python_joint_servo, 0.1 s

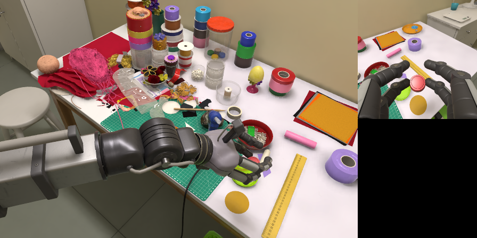R joints 80 61 61 -1 -29 91, 190 -805 220, 15 -86 -49, -99 -17 0, 24, tips 18 -20 147, 18 20 146, -18 21 147, -18 -21 147. Torso joints 760. Camera -143 -591 729, 67 -8 -74, -9 -100 2
arm.servo_j([1.397, 0.061, 0.061, -0.009, -0.509, 1.582])
arm.gripper.move(0.024)
arm.move_thumb(0.018, -0.020, 0.147)
arm.move_index(0.018, 0.020, 0.146)
arm.move_middle(-0.018, 0.021, 0.147)
arm.move_ring(-0.018, -0.021, 0.147)
torso.move(0.760)

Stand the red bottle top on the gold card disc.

arm.servo_j([1.397, 0.061, 0.061, -0.008, -0.507, 1.581])
arm.move_thumb(0.018, -0.020, 0.146)
arm.move_middle(-0.018, 0.009, 0.143)
arm.move_ring(-0.018, -0.010, 0.143)
torso.move(0.741)
